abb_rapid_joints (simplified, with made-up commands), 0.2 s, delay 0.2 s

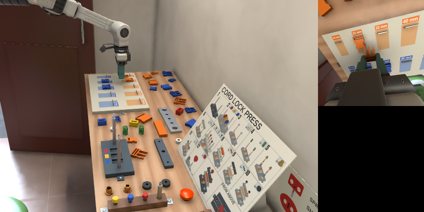R joints -81 76 113 58 -90 -63 22, 708 417 63, 0 0 -100, -4 -100 0, 30. Torso joints 479. Base. Camera 492 -1038 681, 25 85 -47, 97 -25 6
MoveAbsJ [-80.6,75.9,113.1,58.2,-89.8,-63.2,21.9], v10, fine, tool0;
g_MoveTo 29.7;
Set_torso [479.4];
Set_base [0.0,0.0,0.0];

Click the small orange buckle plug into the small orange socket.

MoveAbsJ [-80.9,74.0,113.1,52.6,-90.3,-62.0,26.0], v150, fine, tool0;
g_MoveTo 19.8;
Set_base [0.0,0.1,0.0];
